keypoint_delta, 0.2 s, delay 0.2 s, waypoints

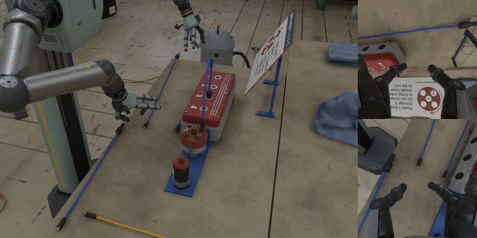R -184 763 1077, 22 88 41, 91 -34 24, 46, tips 0 -32 145, 23 102 129, 0 31 147, -23 102 130. L 100 678 1585, 41 88 -24, 50 0 87, 45, tips 0 32 145, 23 -103 129, 0 -31 146, -23 -102 129. Base. Camera 1682, -1 59 81, 100 1 0

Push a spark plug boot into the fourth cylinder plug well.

R448537505477469560496493518t500500500i500500501m500499500r500499501 L500500501501500498500500498t500500500i500499499m500501500r500501500 B500500500
